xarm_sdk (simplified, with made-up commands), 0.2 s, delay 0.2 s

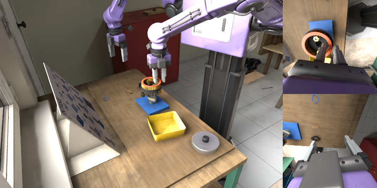R 416 -354 192, 0 0 -100, 0 -100 0, 94. L 409 -72 151, 0 0 -100, -86 51 0, 28. Base. Camera 1010 465 606, -56 -62 -55, -71 70 -6
right.set_servo_cartesian([415.7, -354.0, 192.4, -180.0, 0.0, 0.0])
right.set_gripper_position(850)
left.set_servo_cartesian([408.9, -72.5, 150.9, 179.8, -0.1, -120.8])
left.set_gripper_position(251)
base.move(0.0, 0.0, 0.0)

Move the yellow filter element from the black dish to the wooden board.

right.set_servo_cartesian([415.4, -353.9, 192.5, -180.0, 0.0, 0.0])
left.set_servo_cartesian([409.2, -72.3, 146.7, 179.9, -0.1, -120.6])
base.move(0.2, 0.0, 0.0)
